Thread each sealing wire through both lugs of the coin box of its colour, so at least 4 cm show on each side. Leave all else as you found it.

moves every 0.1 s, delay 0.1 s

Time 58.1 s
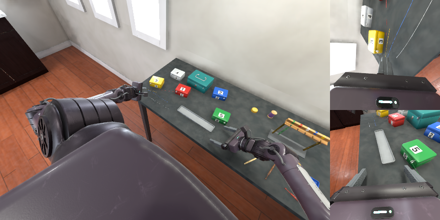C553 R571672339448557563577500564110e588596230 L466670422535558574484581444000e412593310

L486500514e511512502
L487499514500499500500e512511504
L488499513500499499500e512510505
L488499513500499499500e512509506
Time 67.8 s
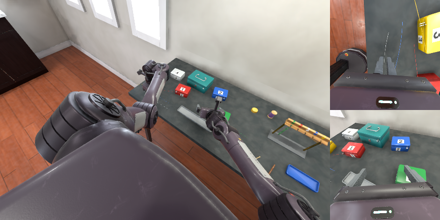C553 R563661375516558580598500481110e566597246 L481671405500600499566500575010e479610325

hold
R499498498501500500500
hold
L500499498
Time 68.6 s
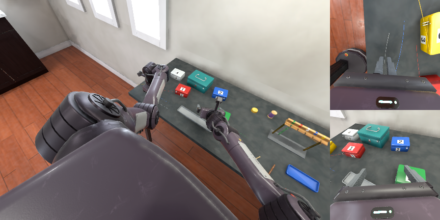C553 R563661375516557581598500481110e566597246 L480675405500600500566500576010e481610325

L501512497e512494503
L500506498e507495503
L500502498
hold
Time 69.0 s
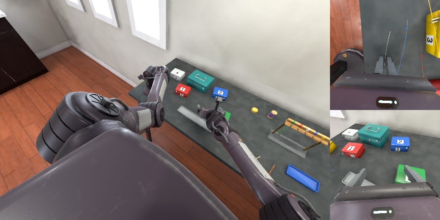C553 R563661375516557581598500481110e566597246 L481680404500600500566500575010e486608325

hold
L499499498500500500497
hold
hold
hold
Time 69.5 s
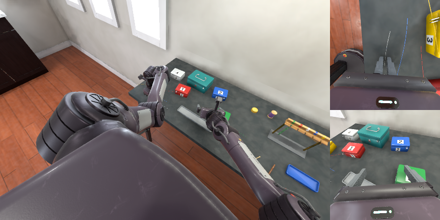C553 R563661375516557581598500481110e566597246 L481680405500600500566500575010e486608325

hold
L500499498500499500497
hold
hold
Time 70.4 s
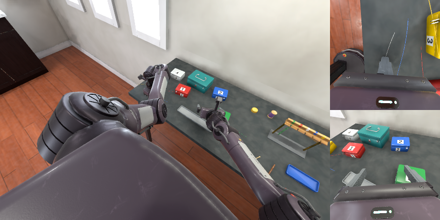C553 R563661375516557581598500481110e566597246 L481680405500600500565500576000e489605327

Le512481512
R500498498 L500499498e511481511
Le509481511
Le507482511
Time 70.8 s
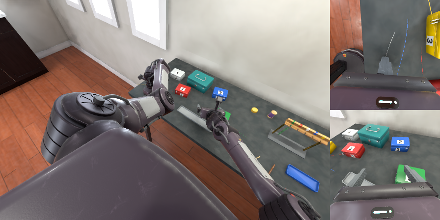C553 R563661375516557581598500481110e566597246 L481680405500600500565500576000e496596332

Le506482511
Le505482511
Le503481511
Le502481510
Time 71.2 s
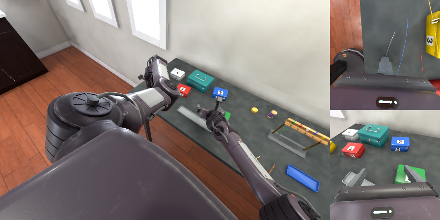C553 R563661375516557581598500481110e566597246 L481680405500600500565500576000e499588336

Le501481510
Le500481510
Le498481510
Le497481510
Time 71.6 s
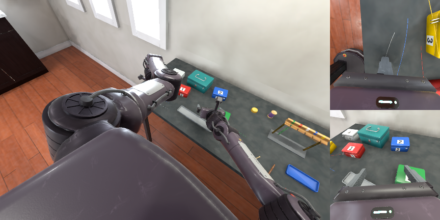C553 R563661375516557581598500481110e566597246 L481680405500600500565500576000e501580340

Le496482510
L499494498
L500488498
L504481496502502496500
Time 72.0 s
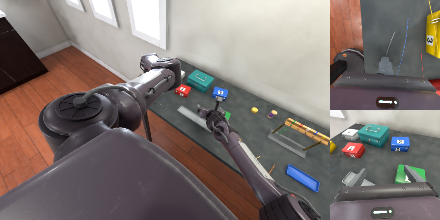C553 R563661375516557581598500481110e566597246 L481678404500600500565500576000e502574341

L508477494505504493500
L514478490507504491500
L521481486508504489500
L526487484509505489500
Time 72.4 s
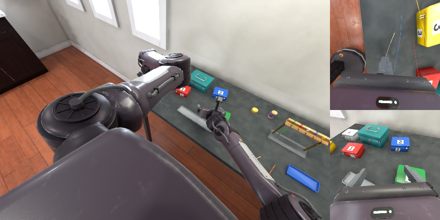C553 R563661375516557581598500481110e566597246 L484671402509599506568489573000e509569338

L528492483509505489500
L529494482509505488500
L530495482510505488500
L530495482510505489500
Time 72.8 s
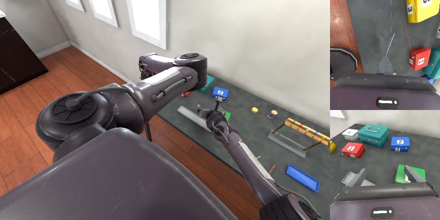C553 R563661375516557581598500481110e566597246 L498666395529594520569465563000e520565330

L528495482509505490500
L526496484509504491500
L523496486508503492500
L520497487507503493500
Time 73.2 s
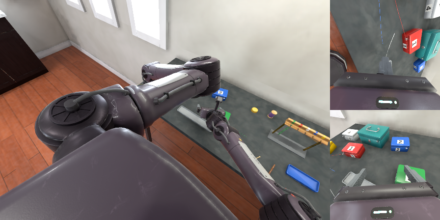C553 R563661375516557581598500481110e566597246 L510665388544585530567447553000e526563324

L517498489506503494500
L515497490505502494500
L515497490505502494500
L514497490505502495500
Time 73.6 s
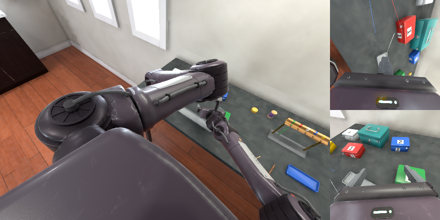C553 R563661375516557581598500481110e566597246 L517664384553577535563437545000e528563320

L513497490504502497500
L511497492503501498500
L509498494501500499500
hold
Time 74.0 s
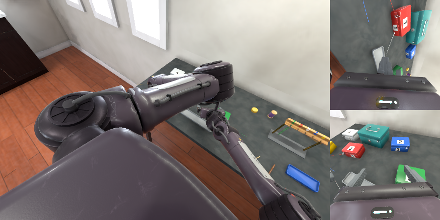C553 R563661375516557581598500481110e566597246 L523663381557573538561432540000e530561318

L501499498
hold
hold
hold
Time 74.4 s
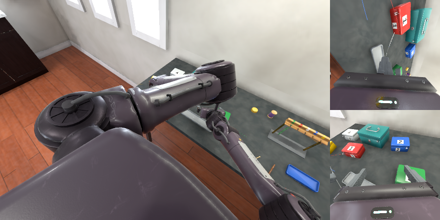C553 R563661375516557581598500481110e566597246 L524663380557573538561432541000e531561317

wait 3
Re499501502 Le499500502
Re502503502 Le500501501
R500498498e503506501 Le501503499
Re504507500 L500497499e502505498
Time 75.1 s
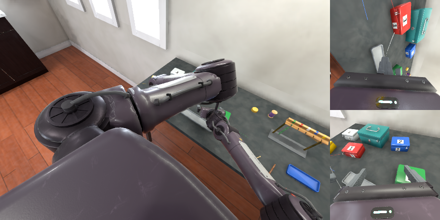C553 R563659375516557581598500481110e567597246 L524662380557573538561432541000e531560317

R500498498e505509500 Le502506498
Re505510500 Le502507498
Re505511500 Le502508498
Re506513500 Le502509498
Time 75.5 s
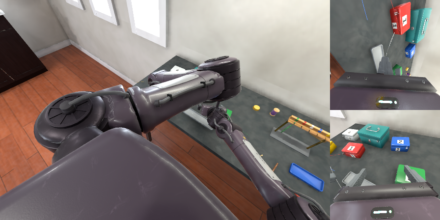C553 R563654375516557581598500481110e570596245 L524656380557573538561432541000e532557316

Re506514500 Le502509497
Re506514500 Le502510497
Re505515501 Le502510497
Re505515501 Le501510498
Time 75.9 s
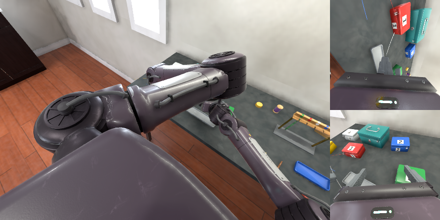C553 R563645375516557581598500481110e574595244 L524648380557573538561432541000e533554314

Re504515501 Le501509498
Re504514502 Le501510497
Re504514502 Le501510497
Re503515502 Le501510497
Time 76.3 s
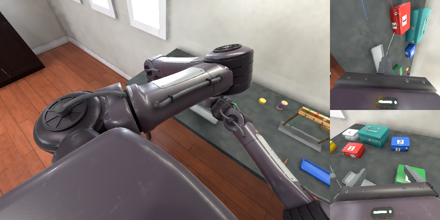C553 R563638375516557581598500481110e576592244 L524640380557573538561432541000e533549314

Re502515502 Le501509497
Re502514503 Le500509497
Re502515503 Le500509497
Re501516503 Le500510496
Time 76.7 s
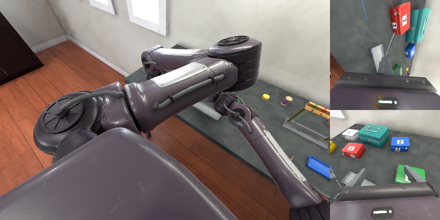C553 R563628375516557581598500481110e578591244 L524630380557573538561432541000e534544312

Re501515503 Le500510496
Re500515504 Le500510496
Re500515504 Le500510496
Re500515504 Le500511496
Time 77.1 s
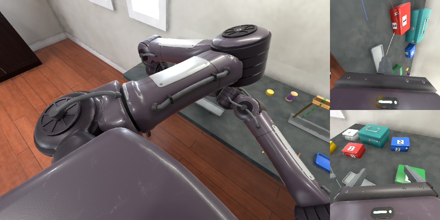C553 R563620375516557581598500481110e579589244 L524622380557573538561432541000e534539311

Re499513504 Le500509496
Re499510504 Le499506497
Re499508503 L499500499e498503498
R500500498e499506503 Le498502499
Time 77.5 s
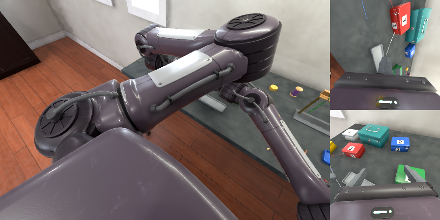C553 R563612375516557581598500481110e579587245 L524614380557573538561432541000e533534309

Re499504503
hold
hold
hold
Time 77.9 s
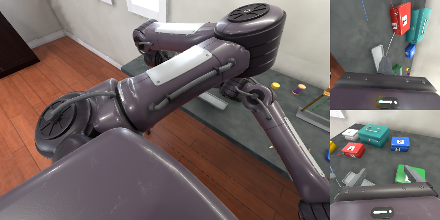C553 R563609375516557581598500481110e579586246 L524611381557573538561432541000e533531309

hold
L496496502500499500500e495492503
L491492507499497499500e488482509
L487488518498495498500e481476517
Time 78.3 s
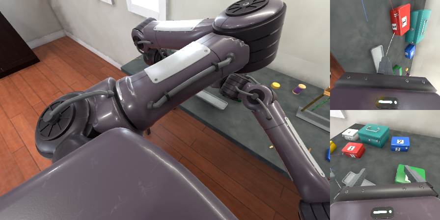C553 R563609375516557581598500481110e579586246 L523610382557573538560432542000e532529309

L487488530496493498500e475473523
L492491542496492498500e478486524
L497495548496491498500e484502524
L501498550495490497500
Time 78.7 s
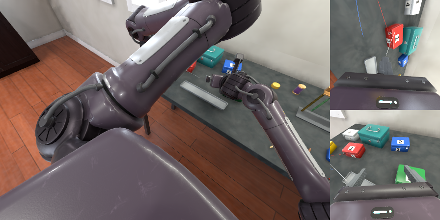C553 R563609375516557581598500481110e580586246 L519606400555574540552433553000e521520321

L503499551496490497500
L504502550496490497500
L507504549496490497500
L510508547496490497500
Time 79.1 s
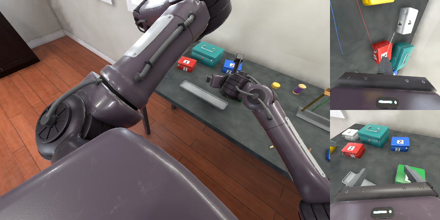C553 R563609375516557581598500481110e580586246 L520607420552574542541435564000e515523329

L513512543497491497500
L513513536497492497500
L512513527498493497500
L509513517499495498500
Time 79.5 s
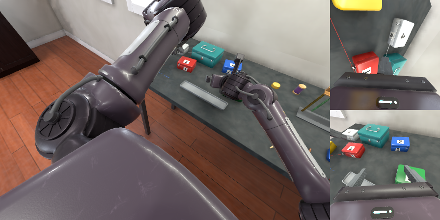C553 R563609375516557581598500481110e580586245 L526613439550574545528437572000e506533340

L506513508499497499500
L503510503
L501506501
L499502500
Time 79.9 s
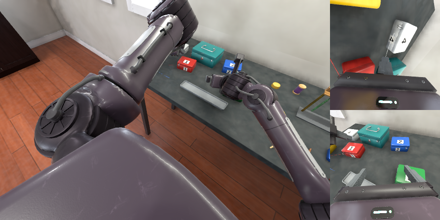C553 R563609375516557581598500481110e580586245 L527617442549574545526438574000e504537342

hold
L500499498
hold
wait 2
L502498501
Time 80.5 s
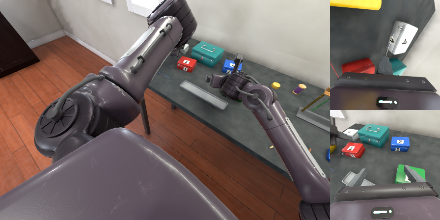C553 R563609375516557581598500481110e580586245 L527618443549574545526438574000e504537342

L503498504501499500500
L502498506
L500498505
L498499503
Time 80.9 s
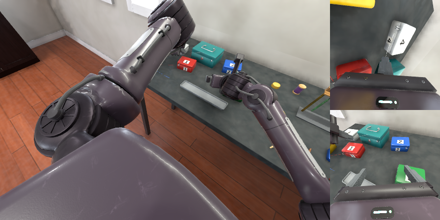C553 R563609375516557581598500481110e580586245 L528618446549574546525437573000e502538343

L497499501
hold
L499498498
hold
hold
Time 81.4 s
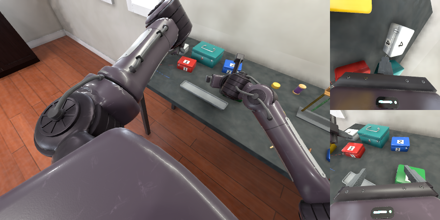C553 R563609375516557581598500481110e580586245 L527618446549574546525437574000e502539344

hold
L499499498
L499499499
L499499499
L498499499
L497499499
